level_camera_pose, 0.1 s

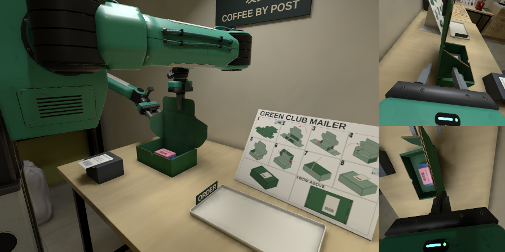R -42 181 949, -2 100 -2, 70 3 71, 3. L -163 258 1050, 61 50 -62, -70 -2 -71, 52. Base. Camera 436, 0 27 96, 100 1 0
R489545487498600498570503571003 L459564513561550438430498429052 B500500500

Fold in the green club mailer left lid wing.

R490546488499600498571502570000 L465564506561550438430498429039
